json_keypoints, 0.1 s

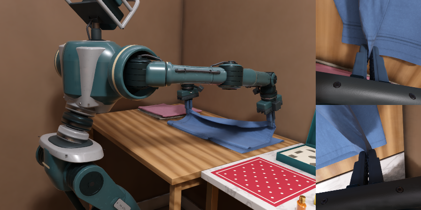R 670 -375 850, 30 -3 -95, 94 -14 30, 4. L 615 67 824, 11 -2 -99, -99 13 -11, 6. Base. Camera -562 -1023 1227, 64 73 -23, 75 -66 2
{"right": {"points": [634.1, -371.4, 964.6, 658.8, -373.3, 846.6, 681.0, -376.7, 853.6]}, "left": {"points": [602.5, 70.2, 943.5, 602.1, 69.1, 822.8, 628.1, 65.6, 825.6]}, "base": [0.0, 0.0, 0.000]}

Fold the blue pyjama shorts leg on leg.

{"right": {"points": [638.3, -372.1, 946.1, 667.9, -375.0, 829.5, 686.6, -377.8, 836.0]}, "left": {"points": [606.4, 69.6, 934.7, 606.5, 68.9, 813.9, 633.2, 65.2, 817.0]}}
